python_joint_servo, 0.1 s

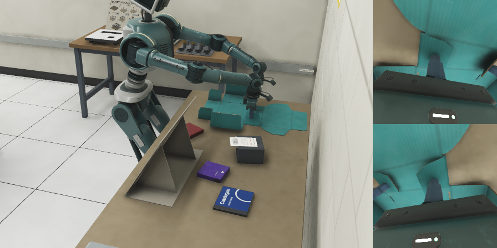R joints 80 13 -96 46 -82 73 -148, 604 -100 840, -1 17 -99, -1 -99 -17, 0. L joints 79 9 -98 41 101 -69 29, 606 79 820, 0 -21 -98, 0 -98 21, 0. Torso joints 388. Base. Camera 740 -1988 1757, -22 86 -46, 97 25 1
right.servo_j([1.399, 0.230, -1.675, 0.803, -1.440, 1.269, -2.586])
right.gripper.move(0.000)
left.servo_j([1.374, 0.164, -1.714, 0.718, 1.762, -1.206, 0.506])
left.gripper.move(0.000)
torso.move(0.388)
base.move(0.000, 0.000, 0.000)

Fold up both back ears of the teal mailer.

right.servo_j([1.381, 0.222, -1.669, 0.787, -1.437, 1.249, -2.598])
left.servo_j([1.384, 0.161, -1.721, 0.724, 1.752, -1.219, 0.519])
